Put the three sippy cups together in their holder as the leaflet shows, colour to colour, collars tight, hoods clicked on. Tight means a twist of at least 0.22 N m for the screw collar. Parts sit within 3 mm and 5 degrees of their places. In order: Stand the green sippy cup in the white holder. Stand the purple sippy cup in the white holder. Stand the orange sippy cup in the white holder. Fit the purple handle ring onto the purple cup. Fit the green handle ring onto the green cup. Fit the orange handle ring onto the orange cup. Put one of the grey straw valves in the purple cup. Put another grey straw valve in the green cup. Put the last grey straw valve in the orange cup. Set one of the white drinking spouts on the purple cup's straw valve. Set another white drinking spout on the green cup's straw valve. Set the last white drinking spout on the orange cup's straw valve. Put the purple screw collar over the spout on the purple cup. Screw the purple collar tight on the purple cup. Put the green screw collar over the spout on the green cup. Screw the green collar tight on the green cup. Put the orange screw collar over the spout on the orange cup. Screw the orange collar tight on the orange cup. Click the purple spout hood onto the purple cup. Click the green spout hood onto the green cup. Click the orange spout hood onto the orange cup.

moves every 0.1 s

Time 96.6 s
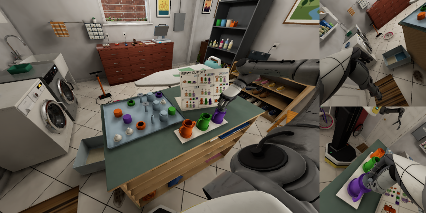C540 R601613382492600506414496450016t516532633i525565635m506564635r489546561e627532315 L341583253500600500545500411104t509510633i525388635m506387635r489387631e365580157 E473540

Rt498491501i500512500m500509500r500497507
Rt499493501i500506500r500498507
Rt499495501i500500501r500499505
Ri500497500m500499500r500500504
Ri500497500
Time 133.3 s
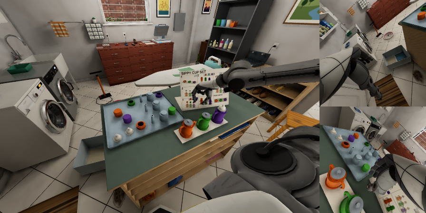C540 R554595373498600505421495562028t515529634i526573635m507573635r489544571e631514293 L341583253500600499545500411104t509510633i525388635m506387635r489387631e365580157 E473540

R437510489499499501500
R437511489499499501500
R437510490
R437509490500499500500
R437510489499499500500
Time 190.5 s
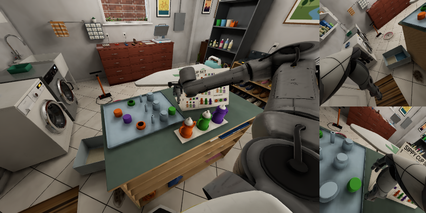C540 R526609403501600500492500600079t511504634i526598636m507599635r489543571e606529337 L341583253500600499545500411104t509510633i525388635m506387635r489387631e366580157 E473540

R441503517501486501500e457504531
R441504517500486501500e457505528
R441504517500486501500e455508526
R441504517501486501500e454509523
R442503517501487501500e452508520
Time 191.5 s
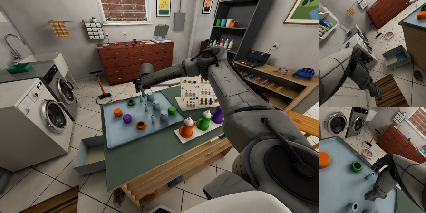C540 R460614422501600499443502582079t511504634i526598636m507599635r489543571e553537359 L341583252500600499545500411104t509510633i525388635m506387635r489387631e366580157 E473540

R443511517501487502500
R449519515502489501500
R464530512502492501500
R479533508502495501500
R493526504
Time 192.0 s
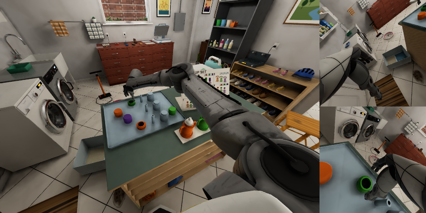C540 R439627428500600499430501571079t511504634i526598636m507599635r489543571e526552358 L342583252500600499545500411104t509510633i525388635m506387635r489387631e367580156 E473540

R501516501501499501500
R504509500
R503505500
hold
hold
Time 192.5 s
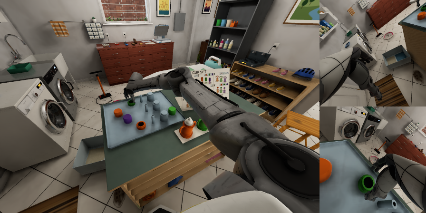C540 R439631428500600500430500571079t511504634i526598636m507599635r489543571e524556357 L341583252500600500545500411104t509510633i525388635m506387635r489387631e366580157 E473540

hold
hold
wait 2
R503498499
hold
hold
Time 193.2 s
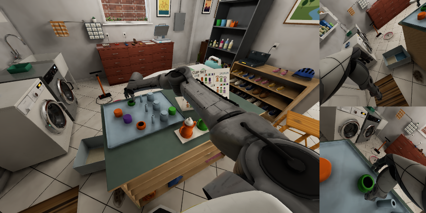C540 R440631428500600500430500571079t511504634i526598636m507599635r489543571e525555357 L341583252500600500545500411104t509510633i525388635m506387635r489387631e366580157 E473540

R502500498t500499500
R503508498t500502500i500497500m500496500
R504516499501501500500t501503500i500495500m500495500e493510499
R503517499m500495500
R502514499t501503500i500495500m500495500
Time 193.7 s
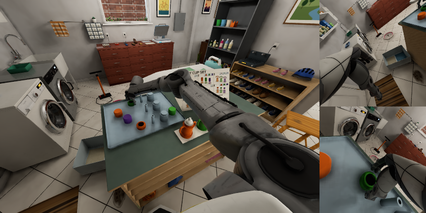C540 R440637428500600501430500572072t511506634i526594636m507594635r489543571e524558357 L341583252500600500545500411104t509510633i525388635m506387635r489387631e366580157 E473540

R502509499t501503500i500495500m500495500
R502503499500500500500t501503500i500495500m500495500
Rt501504500i500495500m500495500
Rt501504500i500495500m500495500
Rt501504500i500495500m500495500
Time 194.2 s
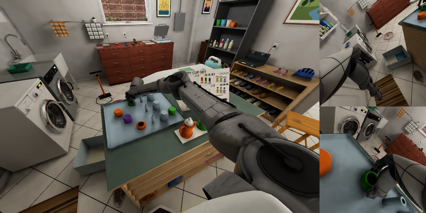C540 R440639428500600500430500572059t512511634i526586636m507586635r489543571e524560357 L341583252500600500545500411104t509510633i525388635m506387635r489387631e366580157 E473540

Rt501504500i500495500m500495500
Rt500501500i500499500m500499500
Rt501512499i499495499m500495498r500500499
Rt502525497i499490498m500490497r500500497
Rt503534494i498485498m500485496
R502497498t502532494i499485498r500500497
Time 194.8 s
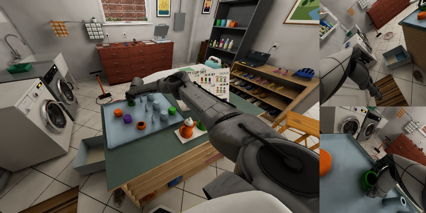C540 R440639428500600500430500572054t513514634i526584635m507584635r489543569e524560357 L341583252500600500545500411104t509510633i525388635m506387635r489387631e366580157 E473540

R504487497500499500500t502533493i498482497m500483496r500500497
R508475496500496500500t502532493r500500497
R521464491500489500500t502532493r500500497
R534460484500482500500t502532493r500501497e546468508 Le499499500
R545461479499477500500t502532493r500501497
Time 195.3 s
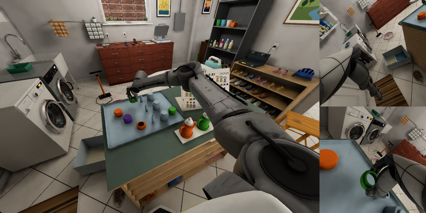C540 R448626425500600502420499560053t513514634i526584635m507583635r489543565e538549360 L342583252500600500545500411104t509510633i525388635m506387635r489387631e367580156 E473540

R552466475498473500500t502532493r500501497
R556470474498470500500t502532493
R557473474498469500500t502533493r500501498
R556474474498469500500t502533493
R556473473498469500500t502533493r500502499e541496490
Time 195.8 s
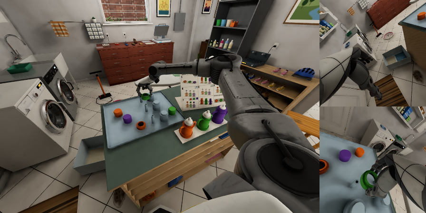C540 R476610412500600502401499511053t513514634i526584635m507583635r489545561e570542357 L341583252500600500545500411104t509510633i525388635m506387635r489387631e366580156 E473540

R556474473498469499500t502533493e534495490
R556474474498469499500t502533493e529496490
R556474474498469499500t502533493e526494489
R557474474498469499500t502533493e523492489
R557474474497469499500t502533493e520491489
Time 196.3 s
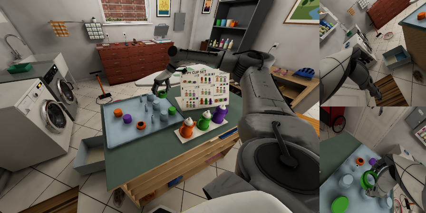C540 R506596398500600503410501456053t513514634i526584635m507583635r489547560e589538350 L341583252500600500545500411104t509510633i525388635m506387635r489387631e366580157 E473540

R556474474497469499500t502533493
R556474474498469499500t502533493
R556475474498469499500t502533493
R556474474498469499500t502533493
R556475473498469499500t502533493
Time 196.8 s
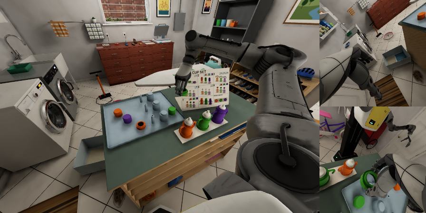C540 R536582384499600501449501414053t513514634i526584635m507583635r489547560e601533342 L341583252500600500545500411104t509510633i525388635m506387635r489387631e366580157 E473540

R557478473499469498500t502533493e519488483
R557484473499469498500t502533493e520489481
R556499474498469498500t502533493e521490478
R552517476498471499500t502533493e519490478
R539538481498478499500t502533493e515497484
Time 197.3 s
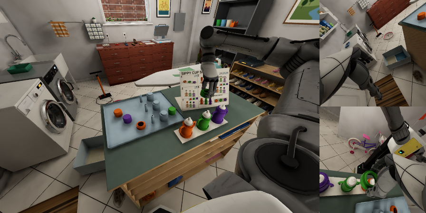C540 R565579371499600501503501400053t513514634i526584635m507583635r489547560e614526329 L341583253500600500545500411104t509510633i525388635m506387635r489387631e366580157 E473540

R526553487499486499500t502533493e509507493
R514557494499493499500t502533493
R506551497500497499500t502533493
R502536498t502533493
R501521498t502533493
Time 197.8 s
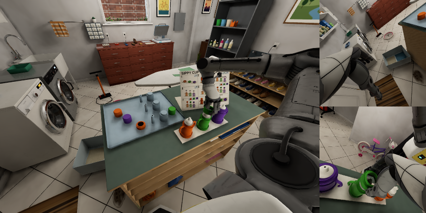C540 R572606367500600499517499401053t513514634i526584635m507583635r489547560e616531328 L341582253500600499545500411104t509510633i525388635m506387635r489387631e365579157 E473540

R500510498t502533493
R500505498t502533493
Rt502533493
Rt502533493
Rt502533493
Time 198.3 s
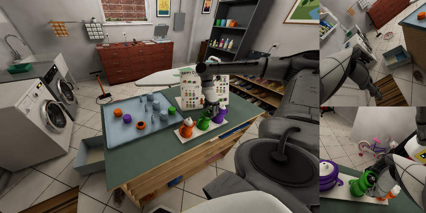C540 R572609367500600500517500401053t513514634i526584635m507583635r489547560e616532329 L341582253500600500545500411104t509510633i525388635m506387635r489387631e365579157 E473540

Rt502533493
Rt502533493m499484496
Rt502533493
R500500499t502532493
R499500499t502532493
Rt502532493
Rt502533493
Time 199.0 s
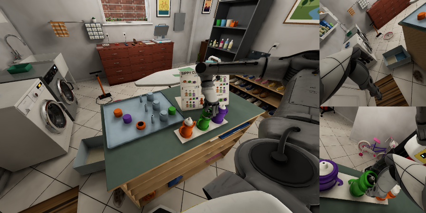C540 R572609367500600500517500401053t513514634i526584635m506583635r489547560e616533329 L341582253500600500545500411104t509510633i525388635m506387635r489387631e365579157 E473540

Rt502532493
Rt501532493
R500499499t501532493
R498500499499500501500t501532493
Rt501532493
Rt501532493
R500501499t501532493
R500504499t501532493
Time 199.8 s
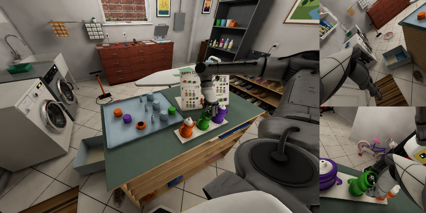C540 R571609367499600499517499401053t513514634i526584635m506583635r489547560e615533330 L341582253500600500545500411104t509510633i525388635m506387635r489387631e365579157 E473540

R501505499t501532493
R501505499t501532493
R501505499t501532493
R501506499t501533493
R501506500t501533493
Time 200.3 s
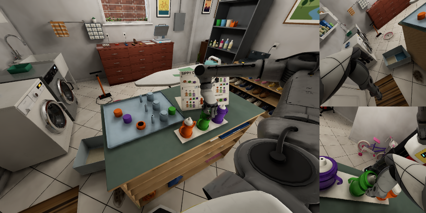C540 R571613367499600499516499401053t513514634i526584635m506583635r489547560e615534331 L341583253500600500545500411104t509510633i525388635m506387635r489387631e366579157 E473540

R500504500t501533493
R500502499t501533493
Rt501533493
Rt500533493
Rt500533493
R500502499t500533493
R500505499t500533493
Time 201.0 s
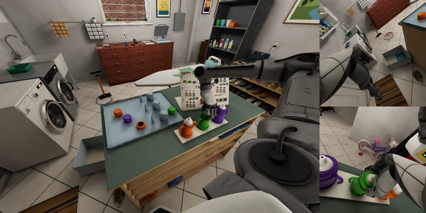C540 R571614367499600499517499401053t513514634i526584635m506583635r489547560e615534331 L341583253500600500545500411104t509510633i525388635m506387635r489387631e365579157 E473540

R500507500499503500500t500533493
R500507500499516500500t500533493
R500507500500532500500t500533493m500485496
R500507500500544500500t503533493
R501507500499551500500t503533493e514492482
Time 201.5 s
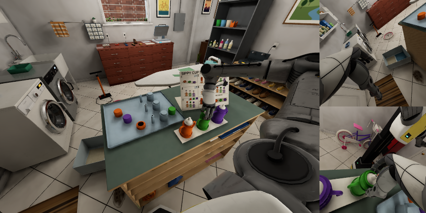C540 R571614368500600500466500406053t513514634i526583635m507582635r489547560e618534328 L341583253500600500545500411104t509510633i525388635m506387635r489387631e366579157 E473540

R501507500499554501500t503533493m500485496e517488476
R501506500500554501500t503533493
R501506500500554501500t503534493
R502506500500554501500t503534493
R502506500500554501500t503534493i498484497
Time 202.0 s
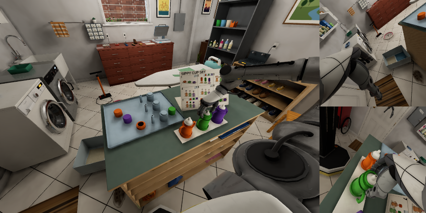C540 R571615369500600500402500478053t512513634i526583635m507581635r489547560e628526312 L341583253500600500545500411104t509510633i525388635m506387635r489387631e365580158 E473540

R502507499501552501500t503534493
R502507499501545501500t503534493
R502507499500538501500t503534493
R503507499500534501500t503534493
R502506498501527501500t503534493e500489487
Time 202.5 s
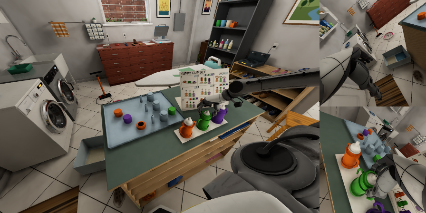C540 R572615369500600501414500551053t512513634i527583635m507581635r489547560e632517297 L341583253500600500545500411104t509510633i525388635m506387635r489387631e366579158 E473540

R501506498501520501500t503534493e499492493
R502506499500517501500t503534493e499494496
R501506498500516501500t503534493e501499496
R500505498500514501500t503534493
R500502498500508501500t503534493
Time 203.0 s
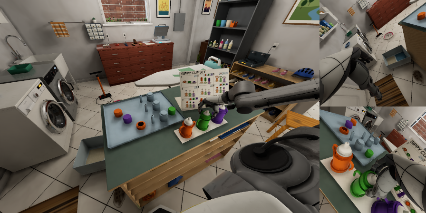C540 R571615369500600501432499573053t512513634i526583635m507581635r489547560e632515293 L341583253500600500545500411104t509510633i525388635m506387635r489387631e365579158 E473540

R501500499t502523497i499490499m500490498
Rt500505500i500497500m500498500
Rt500499500i500501500m500500499
Rm500501500
Rt500500499i500501500
R501500499i500501500m500501500
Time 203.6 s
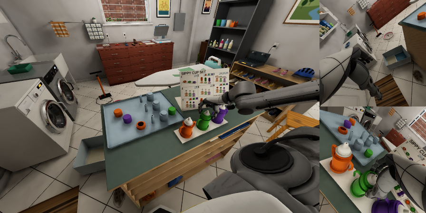C540 R571615368499600501432499573058t512510633i527585635m507583635r489547560e632515292 L341583253500600500545500411104t509510633i525388635m506387635r489387631e365579157 E473540

Rt500497500i500504500m500503500
Rt499495500i499508500m500510500r500498504
Rt499496501r500499506
Rt500500501m500506500r500499506
R501499499500498500500t500503500r500499506
